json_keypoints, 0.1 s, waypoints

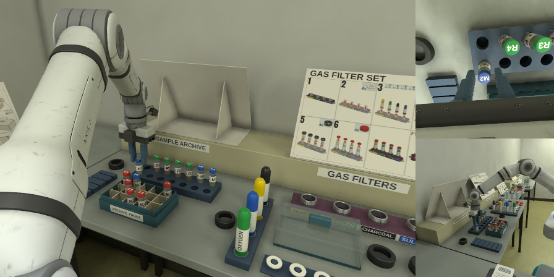R 570 439 77, 0 0 -100, 22 -98 0, 32. Camera 42 -227 486, 75 54 -37, 60 -80 3
{"arm": {"points": [569.6, 438.3, 197.2, 564.2, 464.2, 77.3, 575.4, 413.4, 77.1]}}

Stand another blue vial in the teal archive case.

{"arm": {"points": [570.5, 438.5, 194.1, 568.1, 448.9, 74.2, 572.4, 429.3, 74.1]}}
